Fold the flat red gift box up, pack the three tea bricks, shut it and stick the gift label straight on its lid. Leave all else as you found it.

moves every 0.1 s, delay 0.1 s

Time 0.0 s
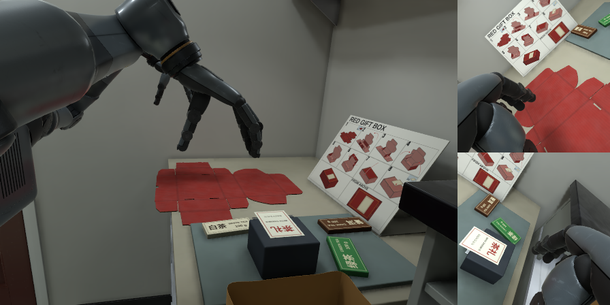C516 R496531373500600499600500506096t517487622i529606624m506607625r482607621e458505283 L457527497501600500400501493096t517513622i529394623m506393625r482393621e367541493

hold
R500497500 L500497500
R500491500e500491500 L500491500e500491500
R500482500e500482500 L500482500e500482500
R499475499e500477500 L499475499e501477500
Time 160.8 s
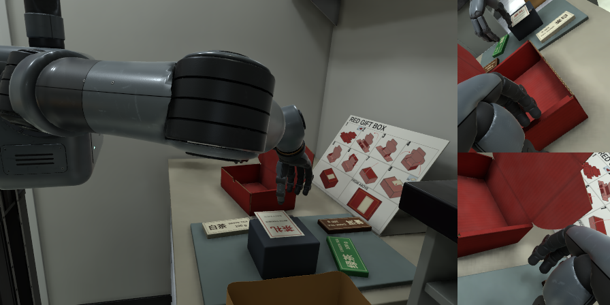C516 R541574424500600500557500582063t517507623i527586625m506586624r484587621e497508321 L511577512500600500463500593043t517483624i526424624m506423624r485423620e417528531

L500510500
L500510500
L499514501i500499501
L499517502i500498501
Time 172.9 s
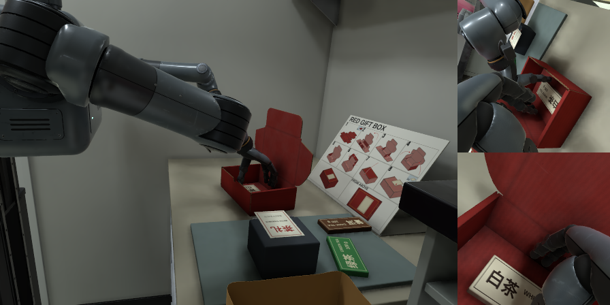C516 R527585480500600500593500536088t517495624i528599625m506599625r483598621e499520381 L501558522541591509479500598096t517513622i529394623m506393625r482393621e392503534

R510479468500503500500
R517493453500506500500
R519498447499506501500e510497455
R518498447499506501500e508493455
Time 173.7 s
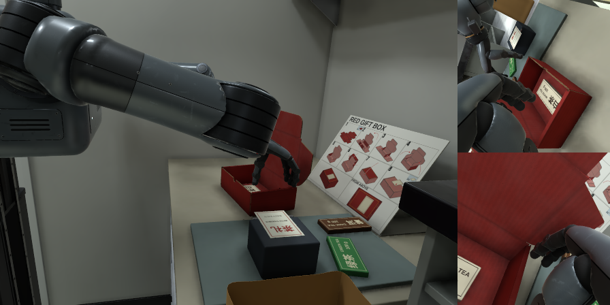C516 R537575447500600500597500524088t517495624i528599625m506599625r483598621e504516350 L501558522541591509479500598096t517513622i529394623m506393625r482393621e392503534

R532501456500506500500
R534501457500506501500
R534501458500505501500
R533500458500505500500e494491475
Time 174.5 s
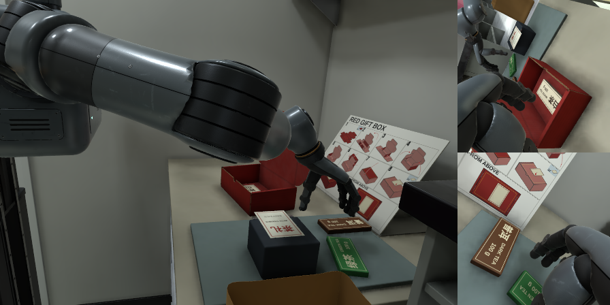C516 R564576407500600500600500506088t517495624i528599625m506599625r483598621e498509325 L501558522541591509479500598096t517513622i529394623m506393625r482393621e392503534

R516512470500515500500
R509512479500514500500
R503506491
R500501498499502500500
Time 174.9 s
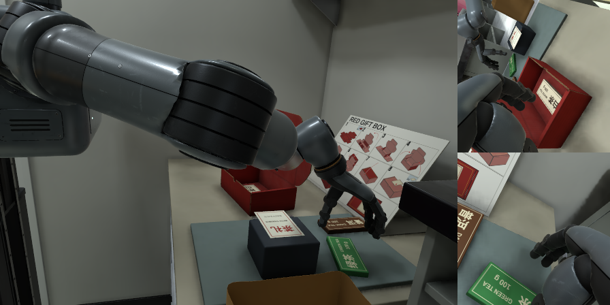C516 R570580396500600500599500489088t517495624i528599625m506599625r483598621e497511324 L501558522541591509479500598096t517513622i529394623m506393625r482393621e392503534

hold
R500500500
R501511500500499500500t500506500i500495500m500495500r500495500
R503528501500498500500t500511500i499490500m500490500r501490500
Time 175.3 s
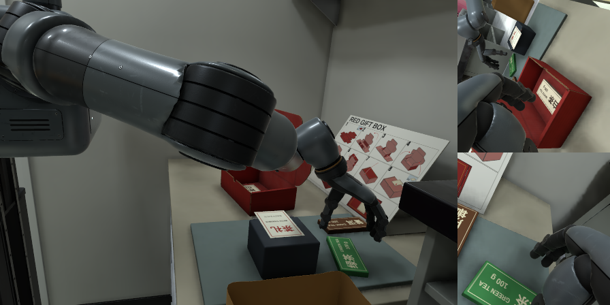C516 R570580395500600500599500487088t517495624i528599625m506599625r483598621e497511324 L501558522541591509479500598096t517513622i529394623m506393625r482393621e392503534

R503536502500498500500t500512500i499489500m500489500r501489500
R502531502t500511500i499490500m500489500r501489500
R500522501t500511500i499489500m500488500r501489500
R499513500t500504500i500499500m500499500r500495500
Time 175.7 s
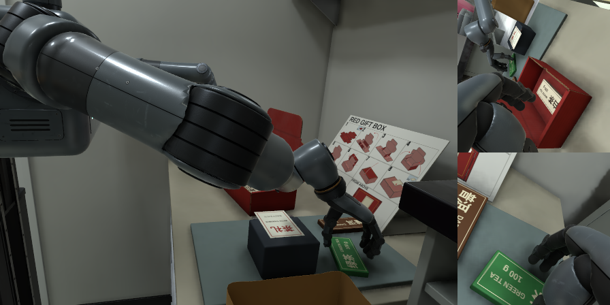C516 R571592396499600499599501489064t517507624i527587625m506587625r484587621e497517327 L501558522541591509479500598096t517513622i529394623m506393625r482393621e392503534

R499506499t501512499i500495499m500498499r500497500
R499504499t502523497i499490499m500496499r500497499
Rt502528495i499485498m500492498r500496499
Rr500495499
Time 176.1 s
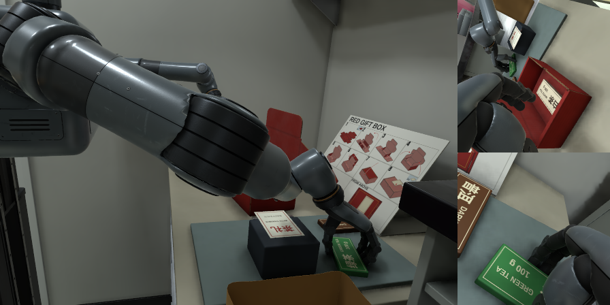C516 R571596396500600500599500490053t517514624i527582625m506582624r484583621e496519328 L500558522541591509479500598096t517513622i529394623m506393625r482393621e392503534

Rt502529494i499482498m500490498
hold
Rt502528494i499483498
Rt502527495i499484498m500491499
R500496500t502525495i499485498m500492499e501494499
R500487500t502524496i499486499r500496500
R501472501500499499500t502522496i499487499m500493499
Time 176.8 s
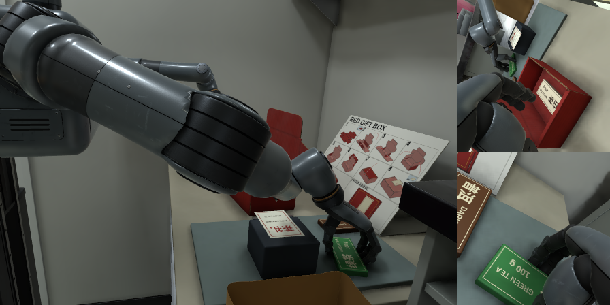C516 R571595396500600500599500489053t517513624i527582625m506582624r484582621e497518328 L501558522541591509479500598096t517513622i529394623m506393625r482393621e392503534

R499459501t501521497i499488499
R496457508500494500500t501520497i499489499m500494499
R493466518500487500500t501519497
R486480527500486500500e504489503
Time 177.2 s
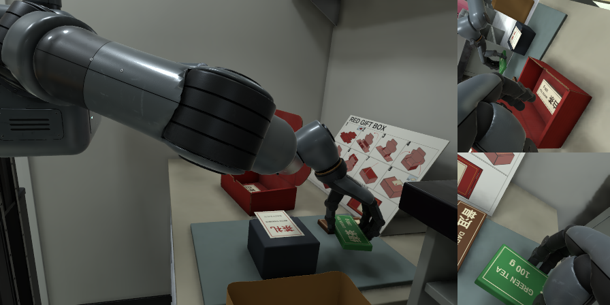C516 R570580398500600500600500496053t517513624i527582625m506582625r484582621e497512324 L501558522541591509479500598096t517513622i529394623m506393625r482393621e392503534

R477490535500489500500e506496511
R470496540500492501500t501521497i499488499m500493499e506502515
R467498542500494501500t501522497i499487499e506506519
R467498542500495500500e506507521
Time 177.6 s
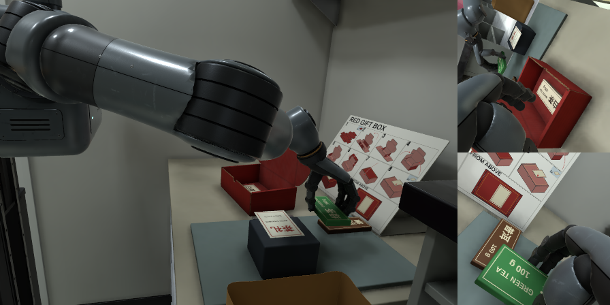C516 R559576416500600500599500512053t517513624i527582625m506582625r484582621e500511330 L501558522541591509479500598096t517513622i529394623m506393625r482393621e392503534

R466499542500495500500e506507524
R466500541500495500500t502523496e506507527
R467499541500495500500t502524496e505507528
R468499542500495500500e504507531
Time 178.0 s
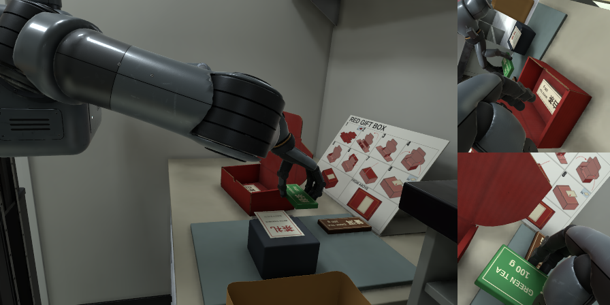C516 R545576435500600500598500519053t517513624i527582625m506582625r484582621e503514341 L501558522541591509479500598096t517513622i529394623m506393625r482393621e392503534

R469499543500495500500e503506535
R473500545500495500500e501506538
R478501548500494500500e499505541
R482502550501494501500e497504544
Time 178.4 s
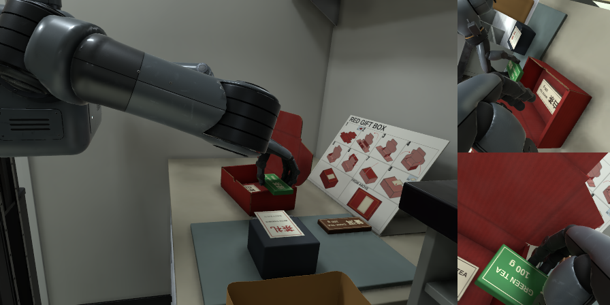C516 R535576455500600499596500527053t517513624i527582625m506582625r484582621e504516357 L501558522541591509479500598096t517513622i529394623m506393625r482393621e392503534

R483502551501494500500e494503544
R483501550501494500500e491502545
R482501550500494500500e487501545
R486501538500495500500e489499535
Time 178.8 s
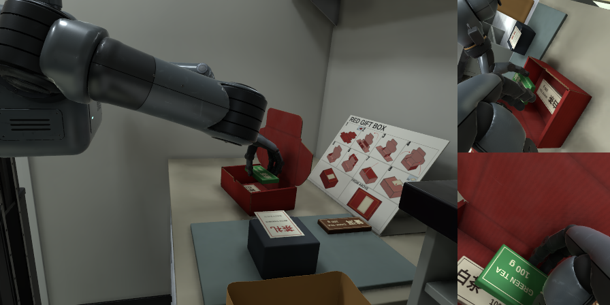C516 R528577477499600499594501535053t517513624i527582625m506582625r484582621e501517377 L501558522541591509479500598096t517513622i529394623m506393625r482393621e392503534

R493500519e494500516
hold
hold
hold
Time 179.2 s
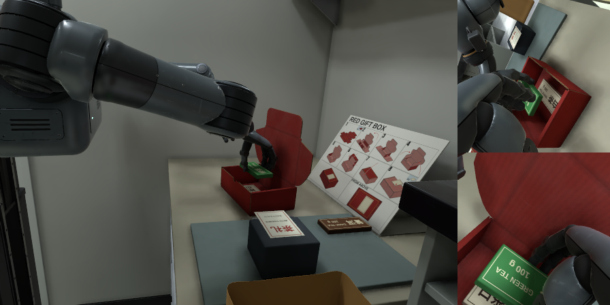C516 R527577482500600499593501538053t517513624i527582625m506582625r484582621e499517382 L501558522541591509479500598096t517513622i529394623m506393625r482393621e392503534

hold
R500518499
R501534497
R502536496501500499500
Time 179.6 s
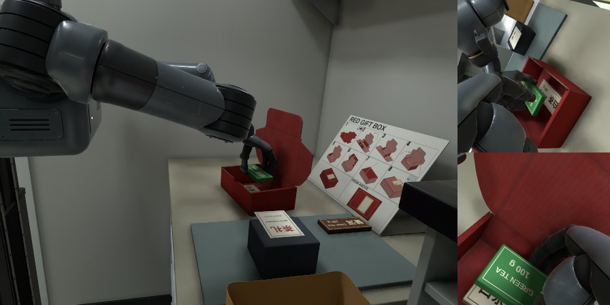C516 R527582481500600499593501537053t517513624i527582625m506582625r484582621e499518382 L500558522541591509479500598096t517513622i529394623m506393625r482393621e392503534

R502528497
R500519498e497506502
R499511500
R499507501
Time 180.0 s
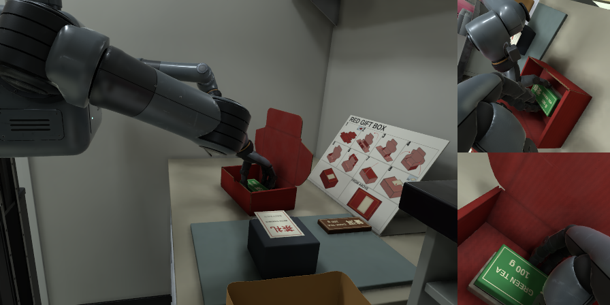C516 R527593480501600500593499538053t517513624i527582625m506582625r484582621e497524382 L501558522541591509479500598096t517513622i529394623m506393625r482393621e392503534

R500507500
R500504499
hold
R500501499
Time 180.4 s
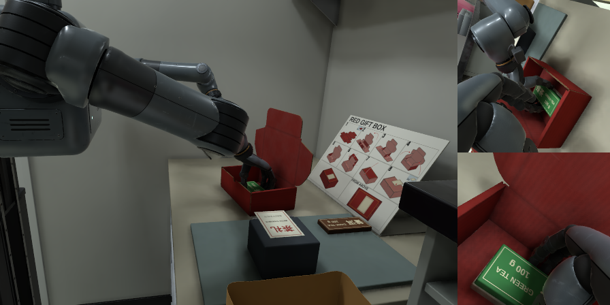C516 R527595480500600500593499538053t517513624i527582625m506582625r484582621e496525382 L500558522541591509479500598096t517513622i529394623m506393625r482393621e392503534

hold
Rt502517498i499490499m500495499r500497500
Rt501506500i500497500m500498500r500499500
Rt500499500i500501500m500501500r500501500
Rt500499500i500501500m500501500
Rt500499500i500502500m500502500r500502500
Rt500498500i500502500m500503500r500503500
Rt500493500i501506500m500506500r499506500
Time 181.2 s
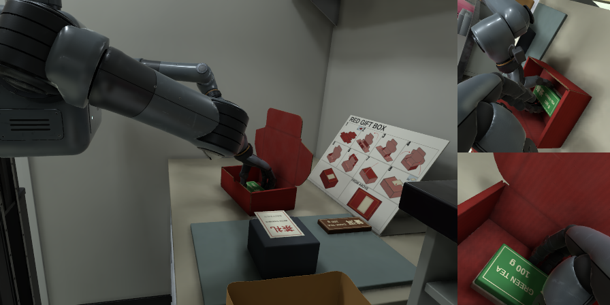C516 R527595480501600500593499538058t517510624i527584625m506584625r484584621e496525382 L501558522541591509479500598096t517513622i529394623m506393625r482393621e392503534

Rt500489500i501510500m500510500r499510500
Rt500486500i501514500m500514500r499514500
Ri501509500m500509500r499509500
hold
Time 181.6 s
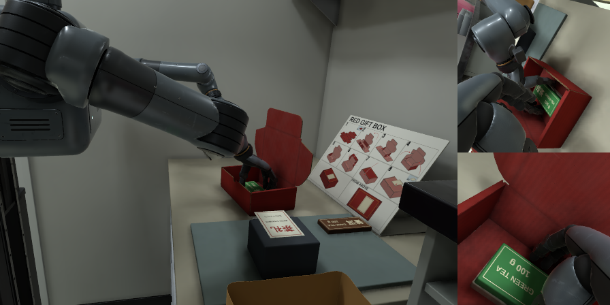C516 R527595480501600500593499538083t517498624i528597625m506597625r483597621e496525382 L501558522541591509479500598096t517513622i529394623m506393625r482393621e392503534

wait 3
R500499500
hold
R500496500
R500482499
R499467499
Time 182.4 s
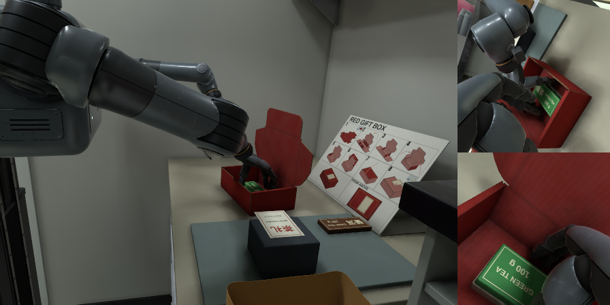C516 R527594480501600500593499537088t517495624i528599625m506599625r483599621e497524382 L501558522541591509479500598096t517513622i529394623m506393625r482393621e392503534

R498460499
R499462495499499500500e510481492
R506475478499493500500e515484473
R514489460500487500500e517489451
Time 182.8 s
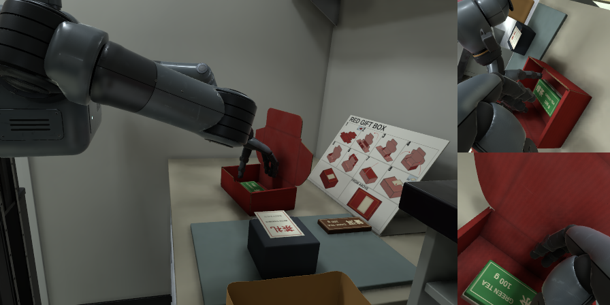C516 R527579479501600500593499538088t517495624i528599625m506599625r483599621e500519379 L501558522541591509479500598096t517513622i529394623m506393625r482393621e392503534

R518497450500484501500e514491442
R518498448500483501500e508491440
R517498449500483500500e503489441
R517498450500483500500e499485444
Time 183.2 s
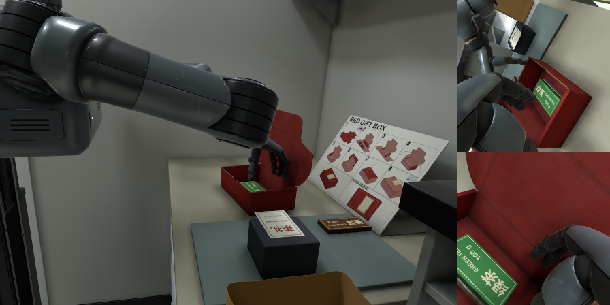C516 R532576460500600500582499557088t517495624i528599625m506599625r483599621e504514356 L501558522541591509479500598096t517513622i529394623m506393625r482393621e392503534

R521499453500483500500e497481453
R527500456500483500500
R532501459500482500500
R535501460499482501500
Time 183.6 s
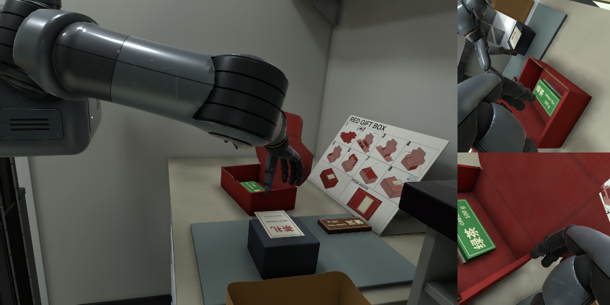C516 R540575440501600501565499576088t517495624i528599625m506599625r483599621e503507335 L500558522541591509479500598096t517513622i529394623m506393625r482393621e392503534

R536501461499482500500
R537500462500482500500
R536501461500483500500
R536500464500483499500
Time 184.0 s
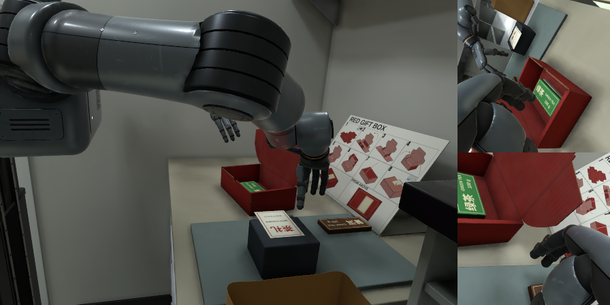C516 R557576420500600500540500592088t517495624i528599625m506599625r483599621e501498328 L501558522541591509479500598096t517513622i529394623m506393625r482393621e392503534

R533501480499482499500
R531502498499481499500
R530502508500481499500
R528503510500481498500
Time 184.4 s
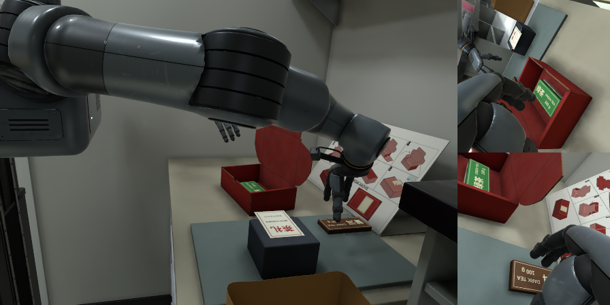C516 R569576413501600500518500598088t517495624i528599625m506599625r483599621e503503334 L501558522541591509479500598096t517513622i529394623m506393625r482393621e392503534

R519505514500483495500
R509506519500485492500
R498508525501486489500
R492508528501487489500
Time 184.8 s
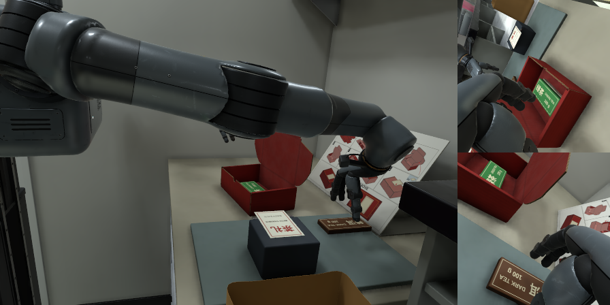C516 R578578419507600501492499600088t517495624i528599625m506599625r483599621e505509352 L501558522541591509479500598096t517513622i529394623m506393625r482393621e392503534

R493506518501492493500e500501505
R498502506
R501500500500500499500
hold
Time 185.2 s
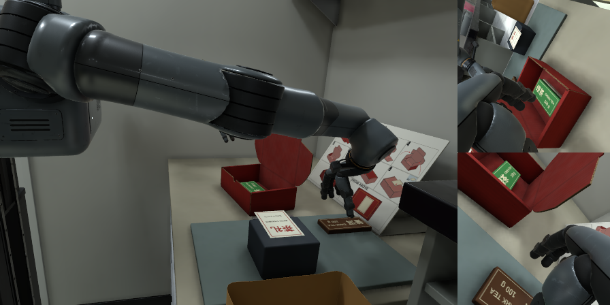C516 R576581427517599504479500598088t517495624i528599625m506599625r483599621e505510356 L500558522541591509479500598096t517513622i529394623m506393625r482393621e392503534

R500503500t500502500i500498500m500498500r500498500
R500518501500501499500t500508500i499493500m500492500r501492500
R500533502500502498500t500511500i499490500m500488500r501488500
R500535501500502498500t500510500i499490500m500488500r501488500
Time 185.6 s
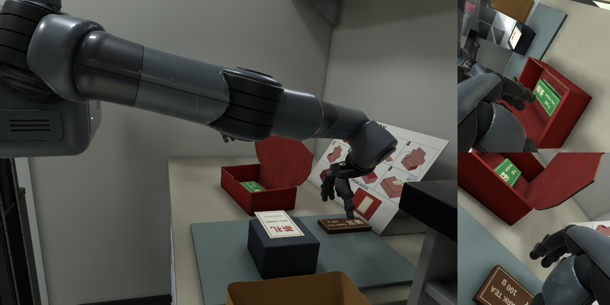C516 R577583427518598504480500598082t517497624i528596625m506596625r483596621e505512357 L500558522541591509479500598096t517513622i529394623m506393625r482393621e392503534

R500527500501501498500t500510500i499490500m500488500r501488500
R500517499t500510500i499490500m500495500r500495500
R499509500500500499500i500497500m500495500r500495500
R500504500t500497500i500496500m500500499r500497500
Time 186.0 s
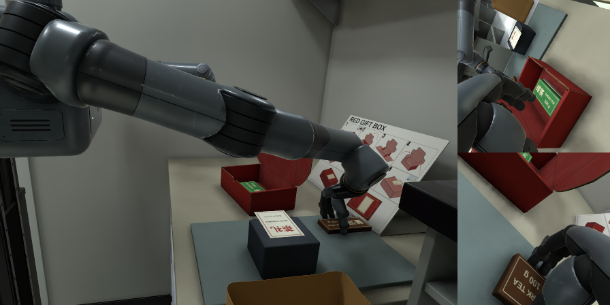C516 R577595427520598504481500598057t517510624i527583625m506583625r484582621e503518360 L501558522541591509479500598096t517513622i529394623m506393625r482393621e392503534

Rt500503500i500498500m500498500r500496500
Rt501515498i499492499m500495499
R500504499t502527496i499487498m500492499
Rt502528495i499485498m500491498
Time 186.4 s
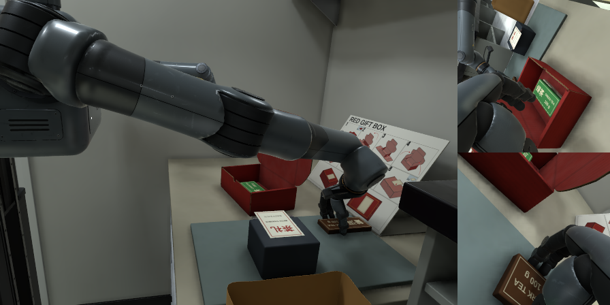C516 R577595428521598504481500598055t517511624i527582625m506582625r485578621e503519361 L500558522541591509479500598096t517513622i529394623m506393625r482393621e392503534

Rt502529494i499482497m500488498r500498500
Rt502528495r500496500
R500502499t502526495i499483498r500496499
R500494498499500501500t502524496i499485498
R501483498499499502500t502522496i499486498m500490498
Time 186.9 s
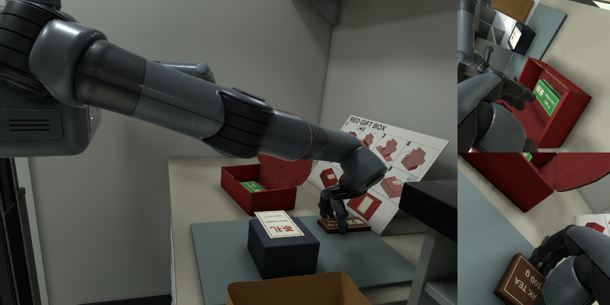C516 R577595428521598504481500598053t517513624i527581625m506582625r485577621e503519360 L500558522541591509479500598096t517513622i529394623m506393625r482393621e392503534

R501466499t502521497i499488499e506480489
R500457498499501502500t502519498i499489499m500491499e506475484
R502464492499506507500t501518498r500499500e505480492
R502478488498510512500m500492499
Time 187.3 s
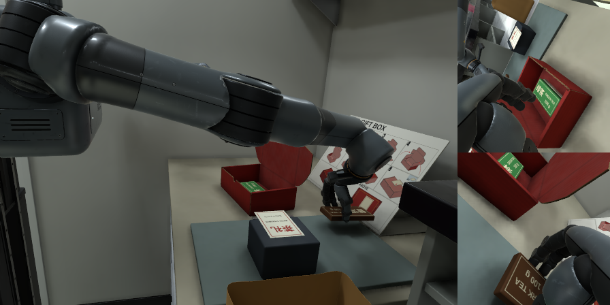C516 R577584427518598503482500598053t517512624i527581625m506581625r485574620e505512355 L501558522541591509479500598096t517513622i529394623m506393625r482393621e392503534

R499488486498513512500i499490499m500492498
R493491488499514509500t502517498r500499500
R482494489500516505500
R472495491500518502500
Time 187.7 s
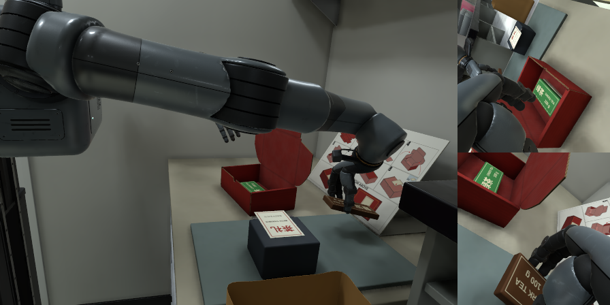C516 R575577421502600500502500600053t516512624i527581625m506581625r485573620e505506346 L501558522541591509479500598096t517513622i529394623m506393625r482393621e392503534

R467497492500518501500
R467498497500518501500
R467500510500518501500
R467499525501518501500
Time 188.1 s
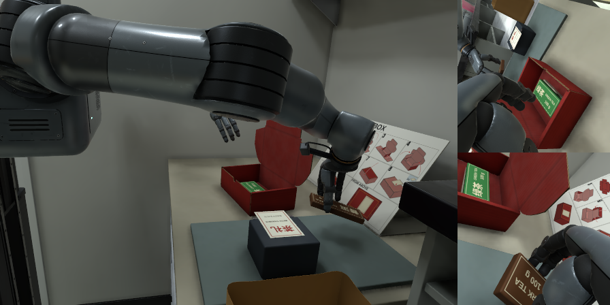C516 R563576419501600499526501597053t517512624i527581625m506581625r485573620e502499333 L500558522541591509479500598096t517513622i529394623m506393625r482393621e392503534

R466499532501519501500
R465499533500519501500
R466499532501519500500
R468499532501519500500e504518517
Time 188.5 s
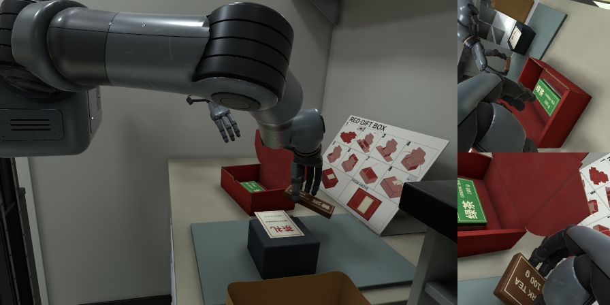C516 R549576431500600499551501586053t517512624i527581625m506581625r485573620e503498333 L501558522541591509479500598096t517513622i529394623m506393625r482393621e392503534

R471499535500518499500e505518526
R474500541498517498500e506516539
R478501547496517497500e505514553
R482501551494516496500e501512563
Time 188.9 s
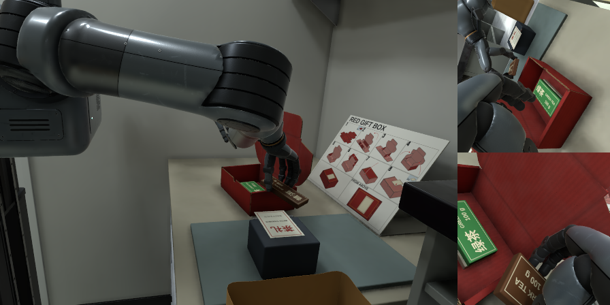C516 R537576447501600498572500569053t517512624i527581625m506581625r485573620e505505344 L501558522541591509479500598096t517513622i529394623m506393625r482393621e392503534

R483502552494516496500e495509569
R483503552494516496500e487508572
R483503551494516495500e479506574
R484502548494515495500e472503570
